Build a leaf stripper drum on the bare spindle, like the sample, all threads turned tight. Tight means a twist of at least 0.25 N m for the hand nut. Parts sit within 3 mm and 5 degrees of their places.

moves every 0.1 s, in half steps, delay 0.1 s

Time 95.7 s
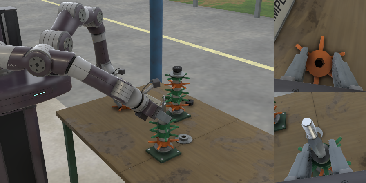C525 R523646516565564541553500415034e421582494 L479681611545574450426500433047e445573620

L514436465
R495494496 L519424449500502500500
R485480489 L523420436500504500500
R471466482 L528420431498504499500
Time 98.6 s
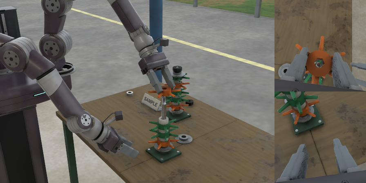C525 R493664490571565529538500407050e409574483 L522619512539574446419500442047e457521548

hold
R498498504 L497496503
hold
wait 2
L495504497
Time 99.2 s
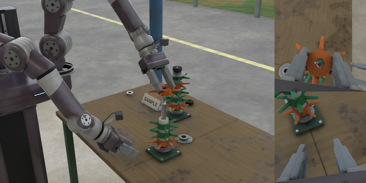C525 R493664491571565529538500407050e409574483 L522619512539574446419500442047e457521548

L493510497
L495518497
L496524500
L497532501
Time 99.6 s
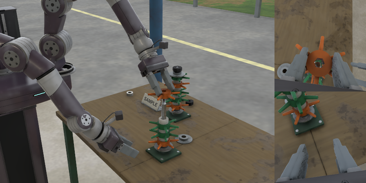C525 R493664491571565529538500407050e409574483 L522623512539574446418500442047e459523548

L497540501
L497548501
L497552501e535536496
L497558501e539540496
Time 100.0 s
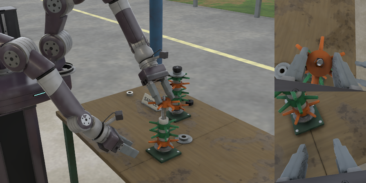C525 R493664491571565529538500407050e409574483 L522631512539574445418500442047e462528547

Re506496501 L497562501e525524498
L497550501
L497532501
R497496501 L497514501
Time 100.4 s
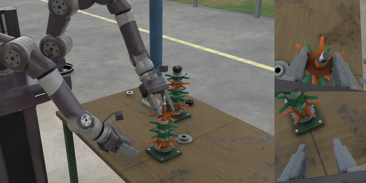C525 R494664491571565529538500407050e410573483 L522643512539574445418500442047e469536547

hold
hold
hold
L497502501500500500515
hold
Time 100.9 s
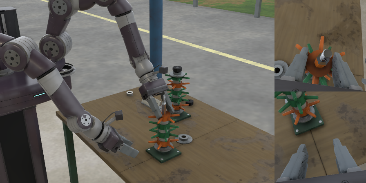C525 R493664491571564529538500407050e410573483 L522644512539574445419500442052e470538547

hold
hold
L490490508
L480480524
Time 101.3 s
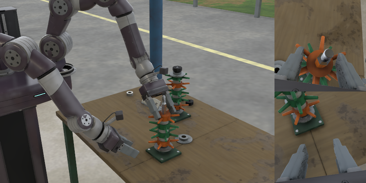C525 R494664491571565529538500407050e410573483 L521644512539574445419500442062e470538547

L470476546501492498500
L459482569498478499500
L451492587498468499488
L450502598499462497500
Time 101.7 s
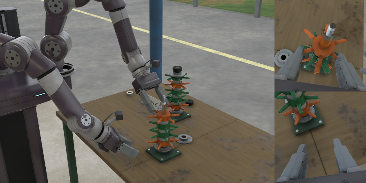C525 R494664491571564529538500407050e410573483 L515641523544574449425500434057e465534551

L452508603499460497500
L453514606499460497500
L457518608499462497500
L458520610499462497500
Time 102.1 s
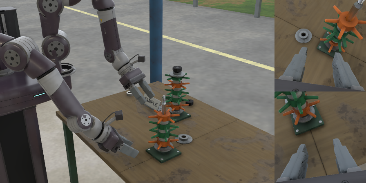C525 R493664491571564529538500407050e410573483 L505643544558572462445500416050e456533561

L461520612499462497500
L463522613501460498500
L465524614501460498500
L467526615501460498500
